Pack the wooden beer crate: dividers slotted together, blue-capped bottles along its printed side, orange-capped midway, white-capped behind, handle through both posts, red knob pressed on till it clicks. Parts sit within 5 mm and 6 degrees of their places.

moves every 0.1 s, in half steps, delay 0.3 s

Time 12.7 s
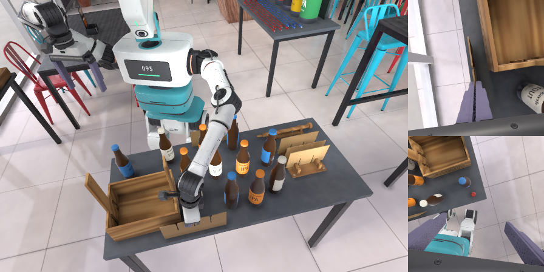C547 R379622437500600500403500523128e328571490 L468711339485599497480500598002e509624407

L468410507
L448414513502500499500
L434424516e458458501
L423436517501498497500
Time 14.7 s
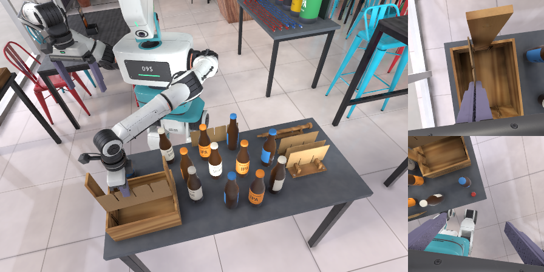C547 R379622437500600500403500523128e328571490 L416681356489599497478500598002e477607410

L505510502
L504514500
L502514499502500499500
L497512499
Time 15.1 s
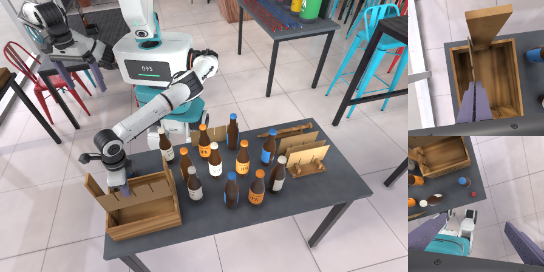C547 R379622437500600500403500523128e328571490 L416681356489599497478500598002e478607410

L493510499
L495510498
L500512500
L503516501
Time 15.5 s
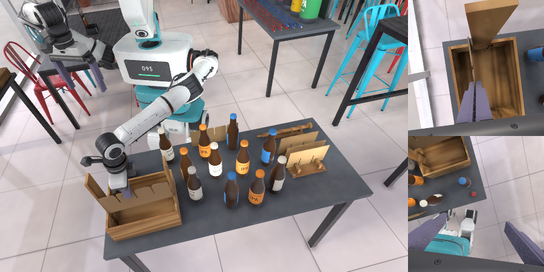C547 R379622437500600500403500523128e328571490 L416684356489599498478499598002e478609410

L503518501
L502518499
L502516499
L501514502
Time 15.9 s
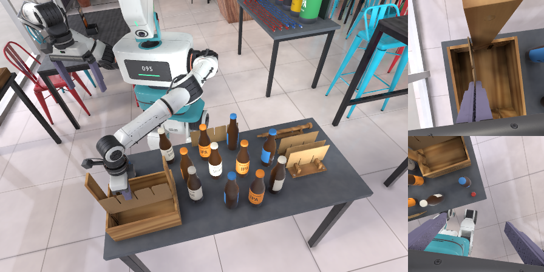C547 R379622437500600500403500523128e328571490 L416687356489599498478500598002e477610410

L501512502
L501514502
L501514502
L501510502
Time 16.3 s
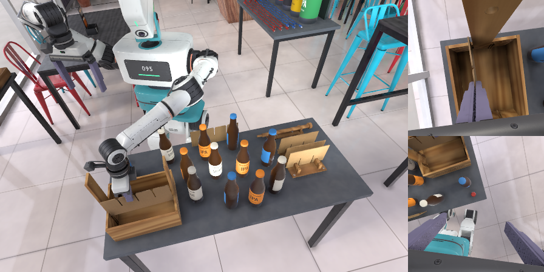C547 R379622437500600500403500523128e328571491 L416690356489599498478500597002e478612409

hold
hold
L503522501500500500500
L503546501499500503500
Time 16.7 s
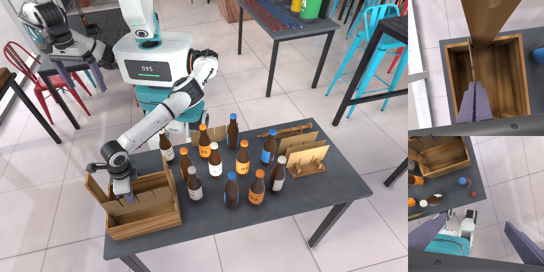C547 R379622437500600500403500523128e328571490 L416693356489599497478500597002e478613409

L504558500500500504500
L504556498500500504500
L502550499
L502540499499500503500
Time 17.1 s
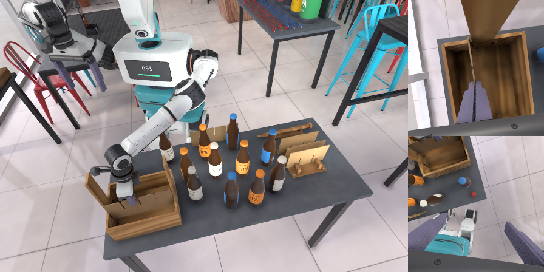C547 R379622437500600500403500523128e328571491 L417699357487599497478500597002e479615408

L500522500
hold
L500502500
hold
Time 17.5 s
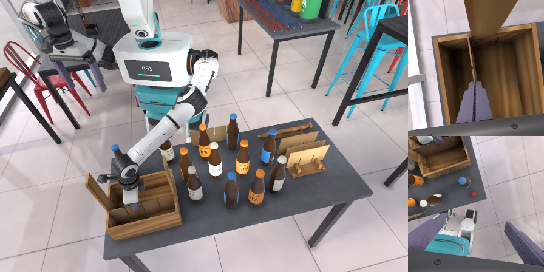C547 R379622437500600500403500523128e328571491 L417709356485599497478499597002e480621407

L500502500500500500518
hold
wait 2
L500496500
L500472500
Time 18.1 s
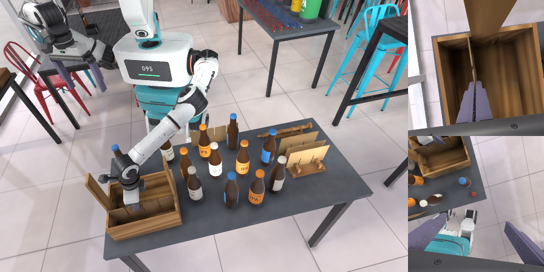C547 R379622437500600500403500523128e328571491 L417709356485599497478500597005e480621407

L504444498
L518422495e521450505
L532410493
L541406493
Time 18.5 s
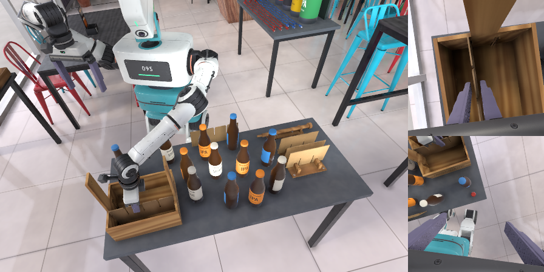C547 R379622437500600500403500523128e328571490 L417707356485599497478500597020e481620407

L545408491
L546408490
L545412491
L538424492
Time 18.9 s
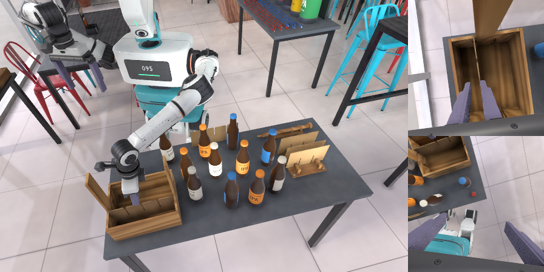C547 R379622437500600500403500523128e328571490 L423689355485599496478500597020e487609408

L531438491
L523454493
L516468496
L508482498
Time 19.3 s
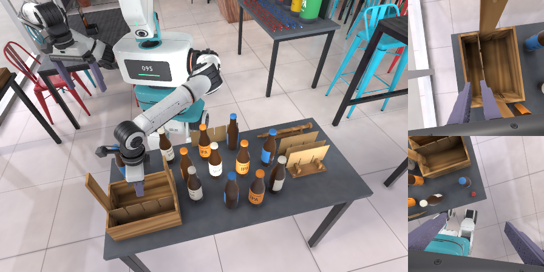C547 R379622437500600500403500523128e328571490 L433670353485599497478500597020e494601411

hold
hold
L500502500
hold
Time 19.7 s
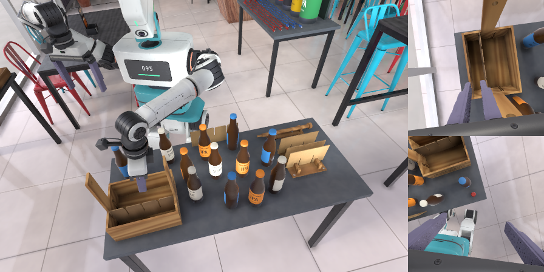C547 R379622437500600500403500523128e328571490 L437662352485599497478500597020e495598412

hold
B500500503
B500500512
B500500525
R502500499 L503500501 B500500538
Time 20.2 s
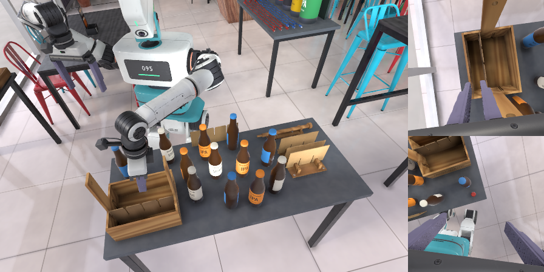C547 R379622437500600500403500523128e328571490 L436662352485599497478500597020e495598412

L504500500 B500500549
R502500499 B500500558
R502500499 B500500566
L501500502 B500500571
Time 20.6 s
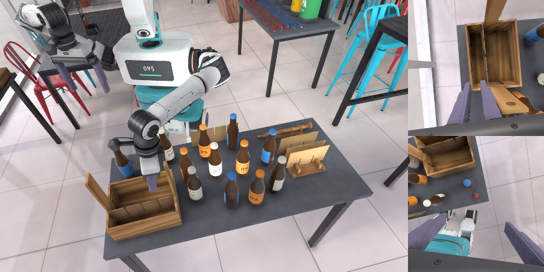C547 R384622433500600500401500516128e330571483 L447662352485599496471500596020e502598416

B500500574
B500500575
L500500500 B500500573
B500500568
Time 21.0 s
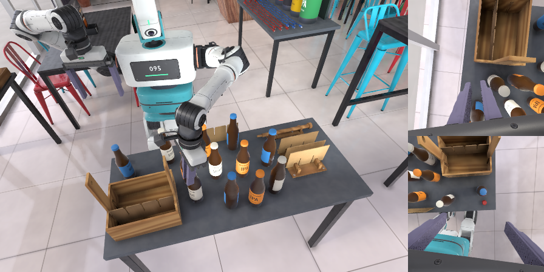C547 R400622424500600500400500496128e337571462 L478662357486599493453500588020e519598430

B500500561
B500500552
B500500542
L497500499 B500500531
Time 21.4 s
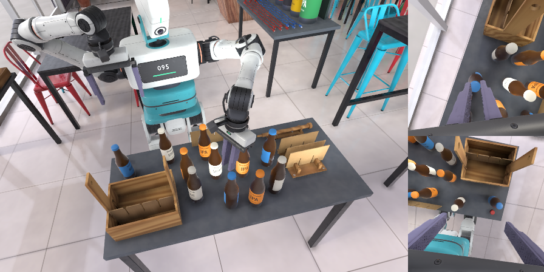C547 R420622417500600500403500474128e350571441 L511662370488599490434500575020e535598450

B500500518
R497500499 L496500497
hold
hold
